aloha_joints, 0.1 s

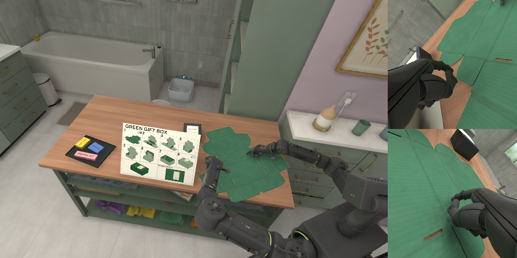R joints 69 37 -72 89 61 -55 19, 620 -98 11, 7 4 -100, 83 55 8, 0, tips 27 65 80, 24 92 102, 5 34 54, -8 31 50, -19 32 46. L joints 110 50 -122 94 87 -34 19, 612 228 58, 8 1 -100, -88 47 -6, 0, tips 27 -66 79, 24 -92 102, 5 -34 54, -8 -32 49, -18 -31 46. Torso joints 609. Base. Camera 10 671 1074, 64 -32 -70, -38 -92 8
[1.923, 0.881, -2.131, 1.634, 1.515, -0.598, 0.327, 0.00, 0.027, -0.066, 0.079, 0.024, -0.092, 0.102, 0.005, -0.034, 0.054, -0.008, -0.032, 0.049, -0.018, -0.031, 0.046, 1.211, 0.639, -1.257, 1.551, 1.061, -0.953, 0.329, 0.00, 0.027, 0.065, 0.080, 0.024, 0.092, 0.102, 0.005, 0.034, 0.054, -0.008, 0.031, 0.050, -0.019, 0.032, 0.046, 0.609, 0.000, 0.000, 0.000]

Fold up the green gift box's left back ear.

[1.922, 0.880, -2.131, 1.632, 1.517, -0.598, 0.325, 0.00, 0.027, -0.066, 0.079, 0.024, -0.092, 0.102, 0.005, -0.033, 0.054, -0.008, -0.032, 0.049, -0.018, -0.031, 0.046, 1.193, 0.635, -1.262, 1.540, 1.042, -0.931, 0.329, 0.00, 0.028, 0.065, 0.080, 0.024, 0.093, 0.102, 0.005, 0.033, 0.054, -0.008, 0.031, 0.050, -0.019, 0.031, 0.046, 0.609, 0.000, 0.000, 0.000]
